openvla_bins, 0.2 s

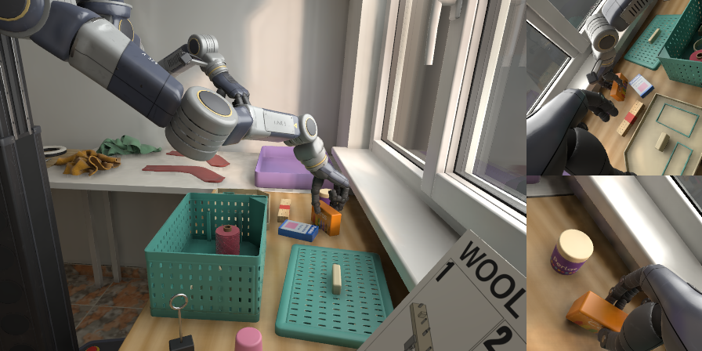R 166 86 885, -8 96 28, 94 -2 35, 29, tips 15 23 124, 24 66 126, 6 68 125, -10 40 66, -21 39 60. L -90 -149 951, -2 95 30, -84 -18 51, 77, tips 15 0 124, 24 -92 125, 7 -93 125, -10 -40 66, -21 -39 59. Base. Camera 403, 2 -95 -30

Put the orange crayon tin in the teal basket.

128 128 128 128 128 128 72 128 125 128 128 132 128 128 126 129 128 128 128 128 128 128 128 128 128 128 128 128 204 128 128 128 128 128 128 128 128 128 128 128 128 128 128 128 128 128 128
